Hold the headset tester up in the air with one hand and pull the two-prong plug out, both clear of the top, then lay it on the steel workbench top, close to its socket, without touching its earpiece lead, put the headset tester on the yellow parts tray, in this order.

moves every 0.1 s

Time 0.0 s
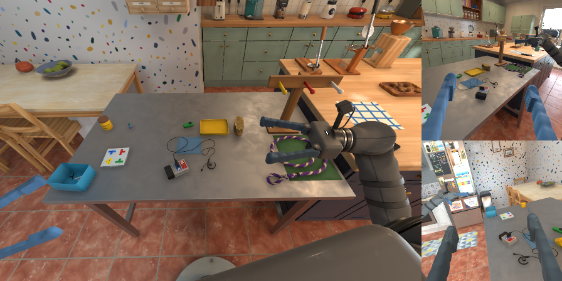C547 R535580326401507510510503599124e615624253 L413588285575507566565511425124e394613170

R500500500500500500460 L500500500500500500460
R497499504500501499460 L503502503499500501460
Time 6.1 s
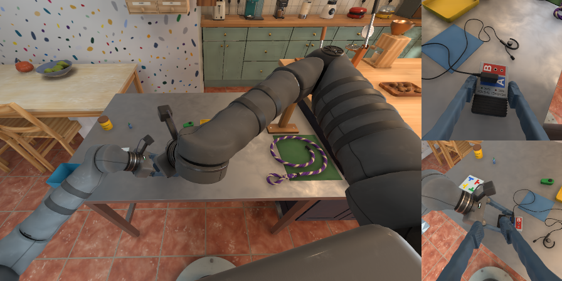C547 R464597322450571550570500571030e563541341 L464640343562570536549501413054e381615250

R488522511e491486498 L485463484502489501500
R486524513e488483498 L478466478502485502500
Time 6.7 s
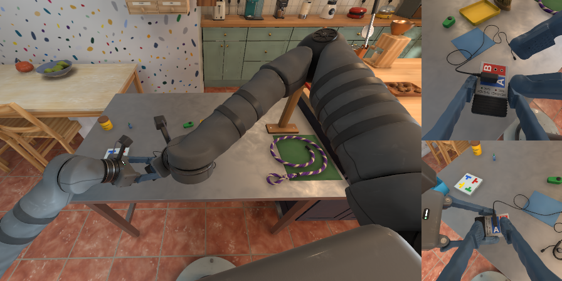C547 R458608328450571550570500571030e556533340 L453626333549569553569506428054e372610238

R497506503e495494499 L494494493501495500500
hold
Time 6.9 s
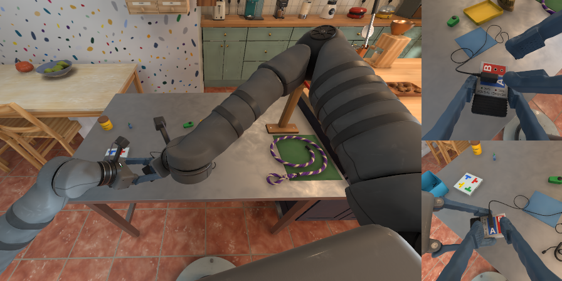C547 R458609329450571550570500571030e555532339 L452625331547569555571507430054e371609236

L500499500500500500500
hold
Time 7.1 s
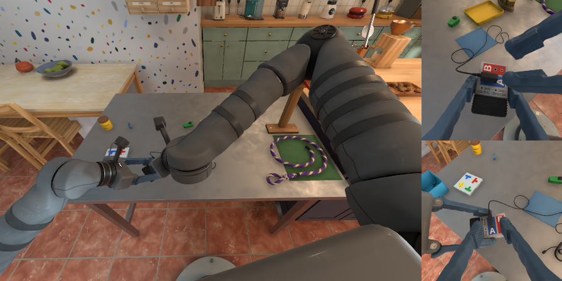C547 R458609329450571550570500571030e555532339 L452625331547569555571507430054e371610236

hold
L500500500
hold
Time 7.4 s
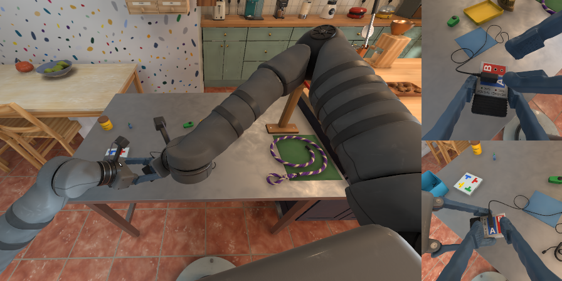C547 R458609329450571550570500571030e555532339 L452625331547569554571507430054e371609236

R496504502e496499500
R493509504500500500490e491497499
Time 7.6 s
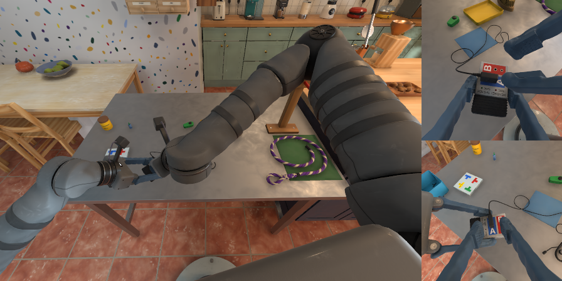C547 R457609329450571550570500571030e554532339 L452625331547569554571507430054e371609236

R488515508e485495498
R487517510500499500500e483494497
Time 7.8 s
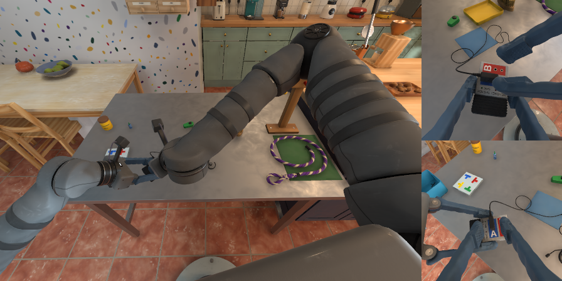C547 R455613331450571550570500571029e552531339 L452625331547569554571507430054e371609236

R488516511e485494497
R491513508e488496498
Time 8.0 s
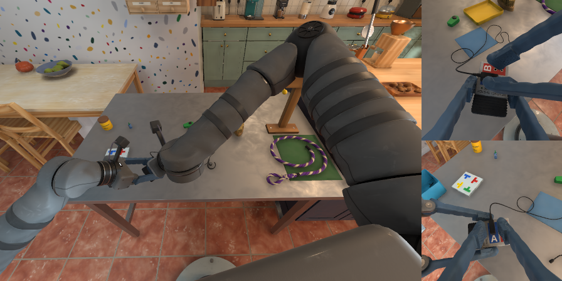C547 R452616333450571550570500572020e549530339 L452625331547569554571507430054e371609236

R494508505e492498498
R496505503e495498499
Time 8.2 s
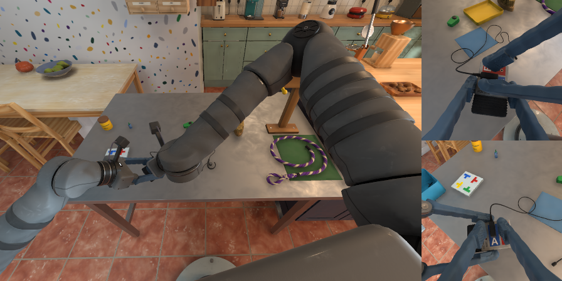C547 R452617333449571549570500572020e547529338 L452625331547569554571507430054e371609236

hold
hold
